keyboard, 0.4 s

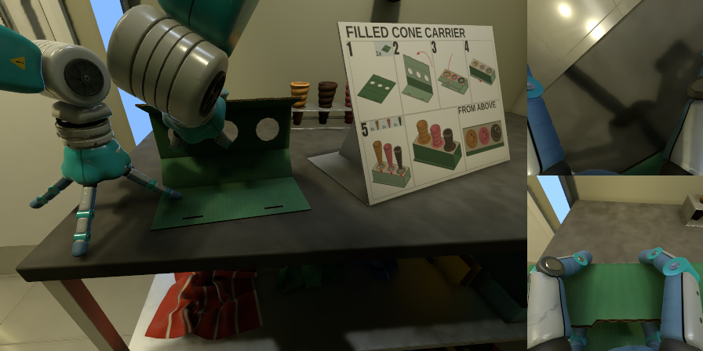R -108 130 382, -17 50 85, 75 62 -21, 66, tips 0 -43 123, 43 0 124, 0 37 123, -37 0 123. L -255 250 298, -8 100 1, -18 -2 98, 126, tips 0 105 99, 104 0 100, 0 -104 100, -106 0 98. Base. Head -30 32. Camera 244, 0 52 85, 100 0 0

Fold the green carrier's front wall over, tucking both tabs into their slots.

R> d8 f4 s41 i2 x37 thumb 0 10 -2 index -10 0 -1 middle 0 -12 -3 ring 12 0 -2
